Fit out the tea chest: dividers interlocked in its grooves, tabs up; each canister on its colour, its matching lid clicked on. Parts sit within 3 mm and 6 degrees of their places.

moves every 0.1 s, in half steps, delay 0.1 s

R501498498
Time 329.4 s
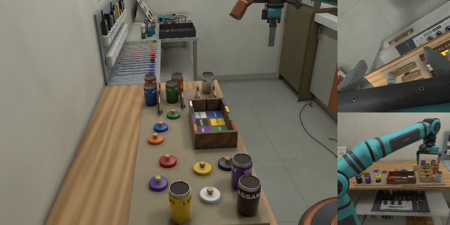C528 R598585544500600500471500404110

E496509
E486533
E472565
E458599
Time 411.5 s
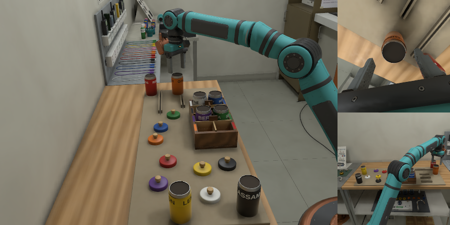C528 R504626584500600500431500428076

R503536497
R503522497
hold
hold
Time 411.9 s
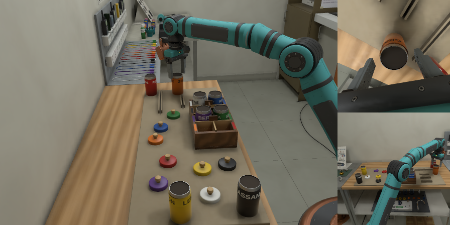C528 R504632584500600500431500428076

R500498497501500501460
R501496499501500501460
R503496497500500500460
R503496497500500500460
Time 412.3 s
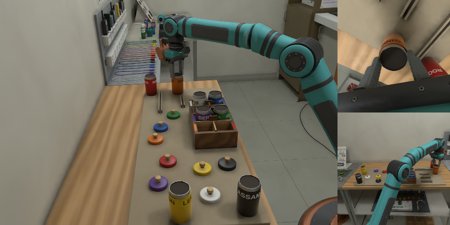C528 R504632584500600500431500428050

R500496497500500500490
R500496497500500500490
R500496497500500500490
hold
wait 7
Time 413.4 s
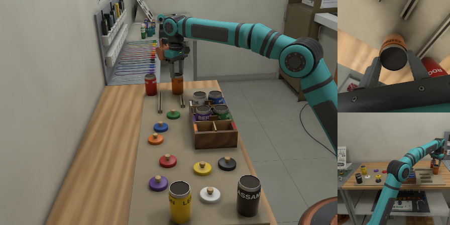C528 R504632583500600500431500428050

R503472494
R503448489
R508416470
R513398447
R519396416
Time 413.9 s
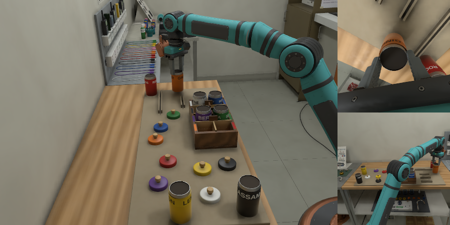C528 R504626582500600500431500428050

R522406393
R526424376
R527440366
R530454361
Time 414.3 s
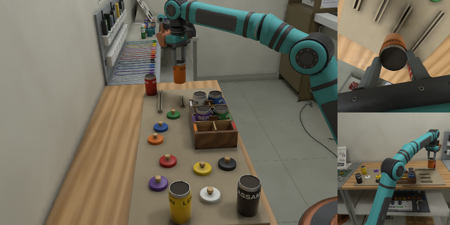C528 R507610567500600500431500428050

R530462358
R532468356
R532474356
R532480354
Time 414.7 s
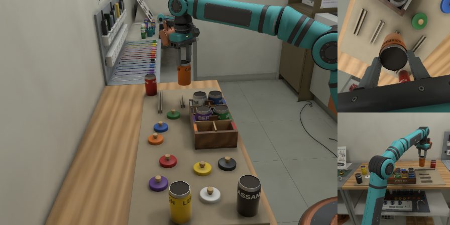C528 R512604541500600500431500428050

R532484354
R532486354
R532488354
R532490354
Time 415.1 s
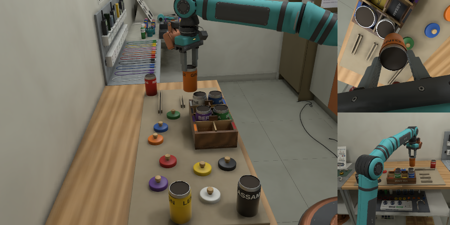C528 R516602520500600500431500428050

R532494354
R532496354
R532500356
R530502366
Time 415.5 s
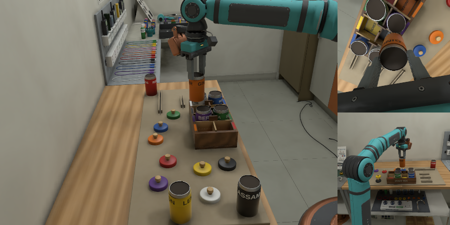C528 R522601494500600501431500428050

R525504382
R520508411
R514510440
R508508468
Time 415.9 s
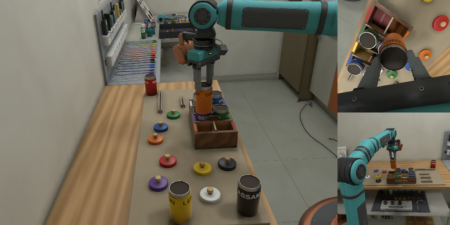C528 R525602477500600501431500428050

hold
hold
hold
hold
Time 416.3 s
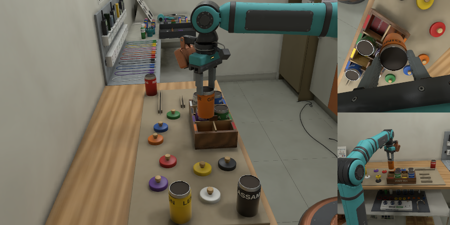C528 R526603472500600500431500428050

hold
hold
R503498503
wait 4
R501510501
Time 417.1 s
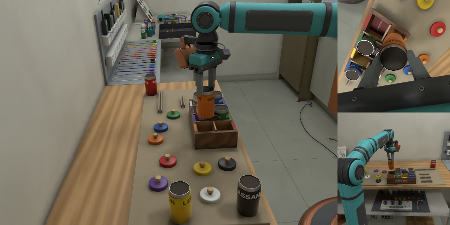C528 R526604473500600500431500428050

R501524501
R501536501
R503540500
R503546500
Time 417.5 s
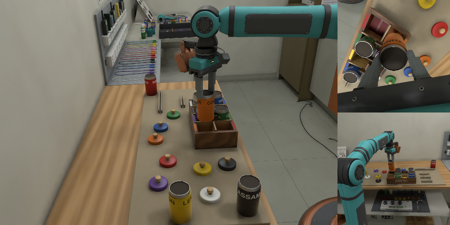C528 R526609473500600500431500428050

R503552500
R501558499
R501562499
R501564499
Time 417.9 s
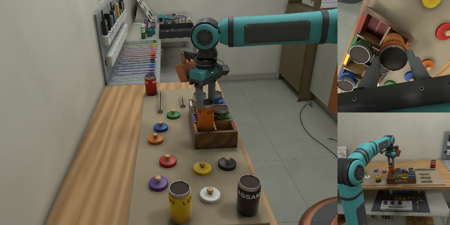C528 R526618473500600500431500428050

R503562500
R503552500
R503540500
R503524500
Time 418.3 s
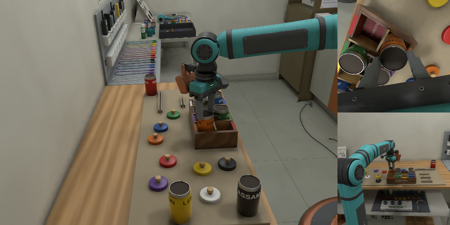C528 R526627473500600500431500428050

R503514500500500500513
hold
hold
hold
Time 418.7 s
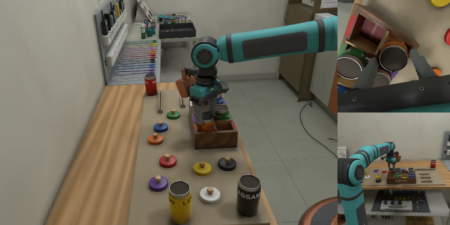C528 R526630473500600500431500428063

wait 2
R500476500
R503456494500500500513
R512448458
R523456414
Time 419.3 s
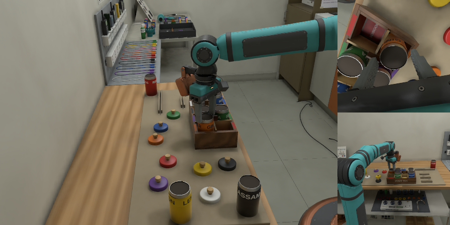C528 R526627473500600500431500428066

R531472379
R534486365
R536494361500500500500
R537496359
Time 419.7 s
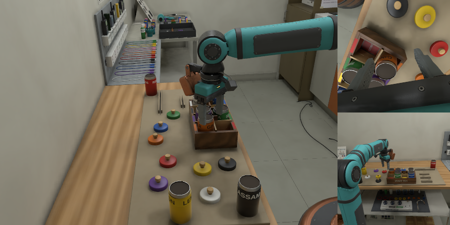C528 R530622457500600500431500428076

R537498357
R537498357
R537498357
R537500359
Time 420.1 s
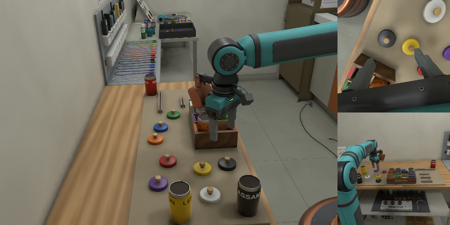C528 R536622433500600501431501428076

R539502358
R537502359
R536504369
R531506385
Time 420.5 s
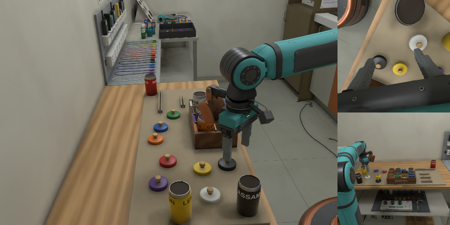C528 R541622410500600501431501428076

R523510414
R517512442
R509508469
hold
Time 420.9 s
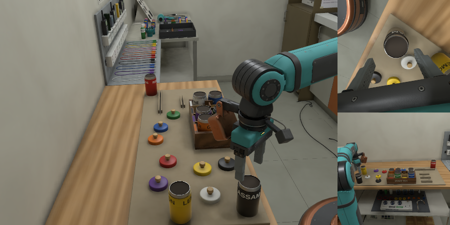C528 R546624393500600501431501428076

hold
hold
hold
R501516501
R500532500
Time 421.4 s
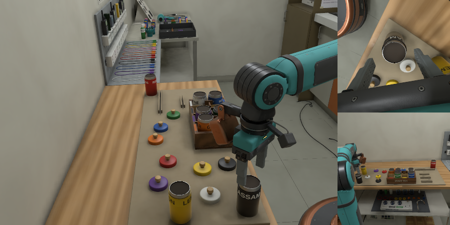C528 R546624392500600500431500428076

R500540500
R503536500
R503524500
hold
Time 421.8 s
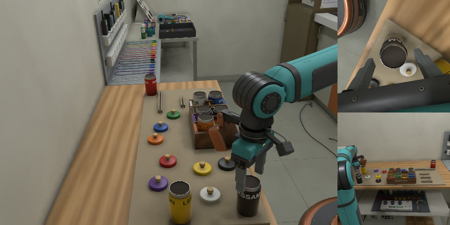C528 R545630392500600500431501428076

hold
R503498503499500501460
R503498503499500501460
R503498503500500500460
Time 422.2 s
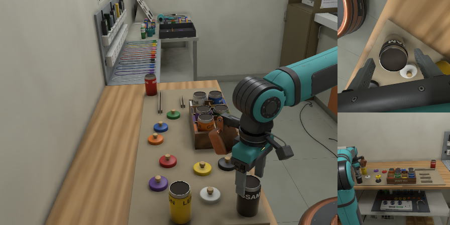C528 R545632392500600500431500428073

R501498501500500500460
R501498501500500500490
R503498500500500500490
R503498500500500500490
hold
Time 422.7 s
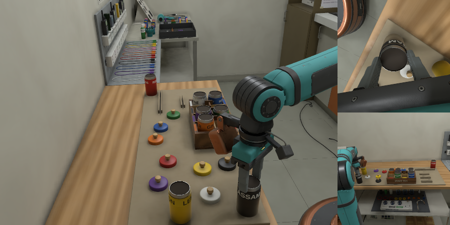C528 R545632392500600500431500428050

hold
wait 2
R503476503
R500450508
R498416530
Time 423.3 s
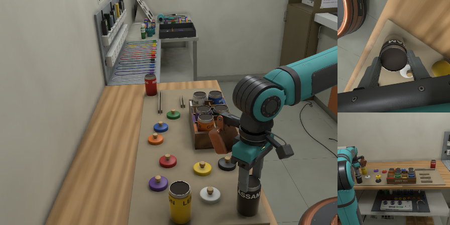C528 R545629392500600500431500428050

R493396554
R489396585
R483408607
R481426625
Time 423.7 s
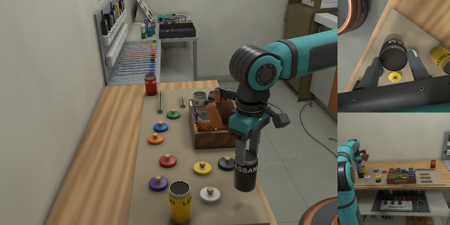C528 R544615401500600500431500428050

R478440634
R478452640
R478462642
R477470647
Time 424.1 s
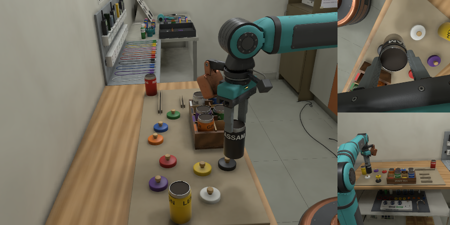C528 R540606423500600499431500428050

R478476648
R478480648
R478484648
R475488648
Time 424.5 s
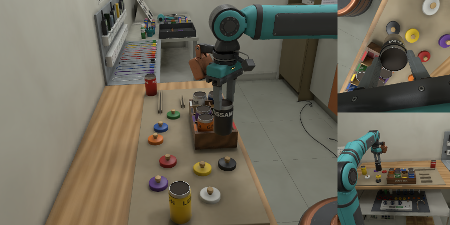C528 R536602447500600499431500428050

R475492648
R475494648
R477496649
R475498648
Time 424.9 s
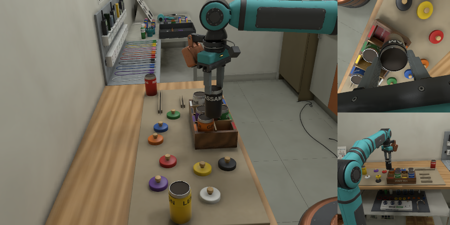C528 R531601474500600499431500428050

R477500647
R478504637
R482506620
R487510590
